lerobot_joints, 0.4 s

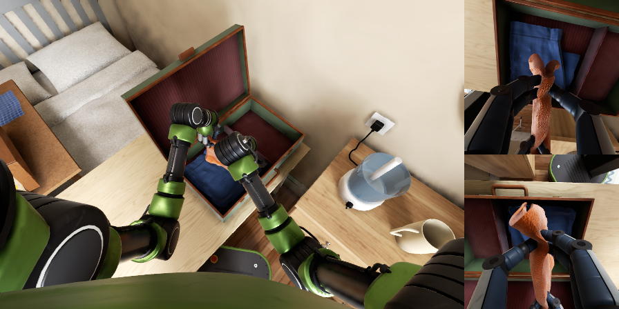R joints -42 6 106 -37 -95 -117, 451 20 287, 1 2 -100, -87 50 0, 2, tips 0 -13 144, 12 5 145, -12 7 147. L joints -3 5 108 20 -78 154, 535 155 287, -2 -3 -100, 85 -53 -1, 4, tips 0 15 145, 12 -7 146, -12 -7 146. Torso joints 845. Base. Head 8 62. Camera 98 10 1032, 46 7 -88, 14 -99 0
{"right_j1.pos": -41.8, "right_j2.pos": 5.9, "right_j3.pos": 106.0, "right_j4.pos": -37.5, "right_j5.pos": -94.7, "right_j6.pos": -117.1, "right_grip.pos": 2, "right_thumb_x.pos": 0.0, "right_thumb_y.pos": -13.0, "right_thumb_z.pos": 143.6, "right_index_x.pos": 11.5, "right_index_y.pos": 5.2, "right_index_z.pos": 145.1, "right_middle_x.pos": -11.5, "right_middle_y.pos": 7.0, "right_middle_z.pos": 146.6, "left_j1.pos": -3.3, "left_j2.pos": 4.5, "left_j3.pos": 107.9, "left_j4.pos": 19.7, "left_j5.pos": -77.6, "left_j6.pos": 154.1, "left_grip.pos": 3, "left_thumb_x.pos": 0.0, "left_thumb_y.pos": 14.6, "left_thumb_z.pos": 144.7, "left_index_x.pos": 11.5, "left_index_y.pos": -6.9, "left_index_z.pos": 145.9, "left_middle_x.pos": -11.5, "left_middle_y.pos": -6.7, "left_middle_z.pos": 146.5, "t1.pos": 845.0, "forward.pos": 0.0, "left.pos": 0.0, "turn_left.pos": 0.0, "pan.pos": 8.1, "tilt.pos": 62.0}

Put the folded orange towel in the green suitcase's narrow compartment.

{"right_j1.pos": -41.9, "right_j2.pos": 6.0, "right_j3.pos": 106.0, "right_j4.pos": -37.7, "right_j5.pos": -94.9, "right_j6.pos": -116.9, "right_grip.pos": 0, "right_thumb_x.pos": 0.0, "right_thumb_y.pos": 13.0, "right_thumb_z.pos": 129.4, "right_index_x.pos": 11.5, "right_index_y.pos": -13.5, "right_index_z.pos": 134.7, "right_middle_x.pos": -11.5, "right_middle_y.pos": -14.9, "right_middle_z.pos": 135.0, "left_j1.pos": -3.1, "left_j2.pos": 4.4, "left_j3.pos": 108.1, "left_j4.pos": 19.9, "left_j5.pos": -77.6, "left_j6.pos": 153.9, "left_grip.pos": 0, "left_thumb_x.pos": 0.0, "left_thumb_y.pos": -13.1, "left_thumb_z.pos": 129.7, "left_index_x.pos": 11.5, "left_index_y.pos": 13.6, "left_index_z.pos": 135.1, "left_middle_x.pos": -11.5, "left_middle_y.pos": 16.0, "left_middle_z.pos": 134.4, "t1.pos": 845.0, "forward.pos": 5.1, "left.pos": -22.3, "turn_left.pos": -8.6, "pan.pos": 8.1, "tilt.pos": 62.0}
